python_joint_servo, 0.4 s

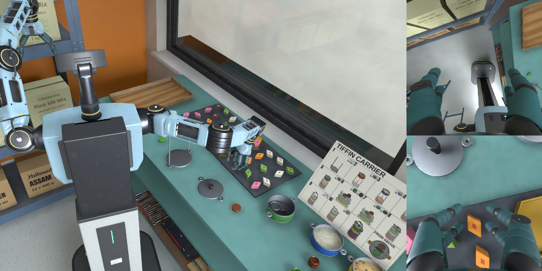R joints 81 145 -104 93 -72 87 124, 11 -590 42, 0 34 -94, 100 1 0, 40, tips 19 -28 131, 19 28 131, -19 28 131, -19 -28 131. L joints 143 9 -134 42 -33 111 -67, 511 164 439, 0 0 -100, 0 -100 0, 112, tips 19 66 131, 19 -66 131, -19 -66 131, -19 66 131. Torso joints 632. Base. Camera -946 9 1083, 71 -32 -62, -35 -93 8
right.servo_j([1.415, 2.533, -1.809, 1.631, -1.253, 1.526, 2.160])
right.gripper.move(0.040)
right.move_thumb(0.019, -0.028, 0.131)
right.move_index(0.019, 0.028, 0.131)
right.move_middle(-0.019, 0.028, 0.131)
right.move_ring(-0.019, -0.028, 0.131)
left.servo_j([2.494, 0.149, -2.346, 0.726, -0.583, 1.945, -1.176])
left.gripper.move(0.112)
left.move_thumb(0.019, 0.066, 0.131)
left.move_index(0.019, -0.066, 0.131)
left.move_middle(-0.019, -0.066, 0.131)
left.move_ring(-0.019, 0.066, 0.131)
torso.move(0.632)
base.move(0.000, 0.000, 0.000)

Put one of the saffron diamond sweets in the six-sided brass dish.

right.servo_j([1.377, 2.511, -1.847, 1.620, -1.219, 1.465, 2.143])
left.servo_j([2.494, 0.150, -2.347, 0.729, -0.583, 1.943, -1.175])
